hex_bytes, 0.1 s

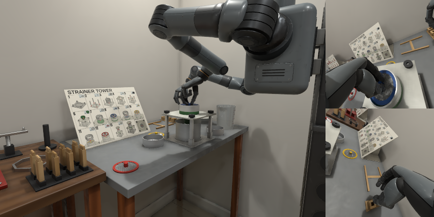R 129 153 1277, 2 100 0, -99 2 -11, 24, tips 17 27 124, 25 67 125, 6 66 124, -13 40 67. L 136 116 960, -2 100 0, 98 2 -20, 6, tips 17 -34 124, 24 -54 125, 6 -58 125, -14 -43 56. Base. Camera 312, 0 15 99, 100 0 0

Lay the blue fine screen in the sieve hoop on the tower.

800800800800800800C0D8008008008008008008008008008008008008037F983F800800800FFF800800800800800800800800800800800800800800800
